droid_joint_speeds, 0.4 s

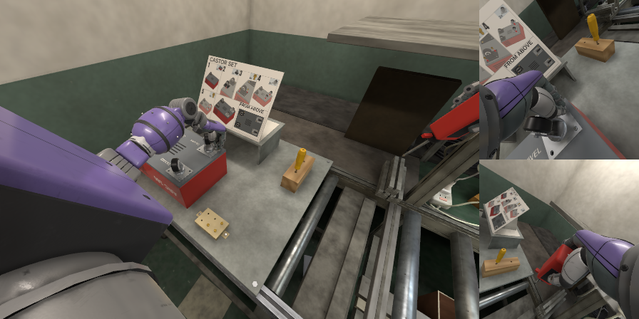R joints 102 44 -77 81 92 -48 -3, 614 -122 467, 27 22 -94, 72 60 35, 35, tips 18 19 125, 25 70 125, 6 69 126, -10 44 56. L joints 33 51 -5 71 67 -65 -31, 492 471 173, 0 1 -100, -96 28 1, 1, tips 15 -39 125, 21 -53 126, 4 -57 126, -12 -48 122. Torso joints 529. Base. Head 37 44. Camera 83 50 649, 58 44 -69, 60 -80 0

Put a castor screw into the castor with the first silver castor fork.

[0.00, 0.00, 0.00, 0.00, 0.00, 0.00, 0.00, 0.79, 0.000, 0.000, 0.000, 0.000, 0.000, 0.000, 0.000, 0.000, 0.000, 0.000, 0.000, 0.000, -0.01, -0.01, 0.00, -0.01, 0.00, 0.01, -0.01, 1.00, 0.000, 0.000, 0.000, 0.000, 0.000, 0.000, 0.000, 0.000, 0.000, 0.000, 0.000, 0.000, 0.000, 0.000, 0.000, 0.000, 0.00, 0.00]
